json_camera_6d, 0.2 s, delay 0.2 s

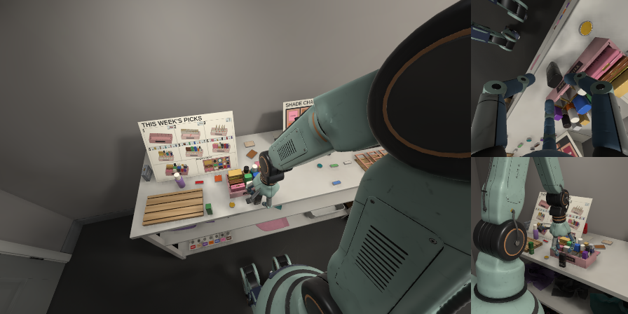R 106 156 643, -2 57 82, -27 -80 55, 54, tips 0 -35 147, 31 18 147, -30 18 147. Base. Camera 693, 0 -64 -77
{"arm": {"position": [0.106, 0.156, 0.643], "rotation": [-0.964, 0.204, -0.171, -0.265, -0.795, 0.545], "gripper": 0.054, "thumb": [0.000, -0.035, 0.147], "index": [0.031, 0.018, 0.147], "middle": [-0.030, 0.018, 0.147]}, "base": [0.000, 0.000, 0.000]}

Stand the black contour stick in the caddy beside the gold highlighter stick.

{"arm": {"position": [0.103, 0.179, 0.666], "rotation": [-0.959, 0.216, -0.183, -0.282, -0.787, 0.549], "gripper": 0.054, "thumb": [0.000, -0.035, 0.147], "index": [0.031, 0.018, 0.147], "middle": [-0.030, 0.018, 0.147]}, "base": [0.000, 0.000, 0.000]}
